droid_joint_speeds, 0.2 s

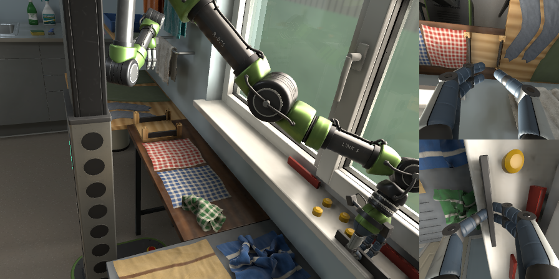R joints 50 44 37 -25 -102 -50, 436 -694 224, 11 0 -99, 99 0 11, 3, tips 0 -9 144, 12 11 146, -12 11 146. L joints 53 -20 140 -23 -87 -149, 217 468 348, 0 0 -100, 0 100 0, 16, tips 0 18 146, 12 -15 146, -12 -15 146. Torso joints 834. Base. Camera -201 -1037 822, 41 78 -48, 91 -41 10

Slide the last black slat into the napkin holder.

[0.02, -0.18, 0.58, -0.06, -0.34, -0.22, 1.00, 0.000, 0.000, 0.000, 0.000, 0.000, 0.000, 0.000, 0.000, 0.000, 0.00, 0.00, 0.00, 0.00, 0.00, 0.00, 0.88, 0.000, 0.000, 0.000, 0.000, 0.000, 0.000, 0.000, 0.000, 0.000, 0.000, 0.000, 0.000, 0.00]
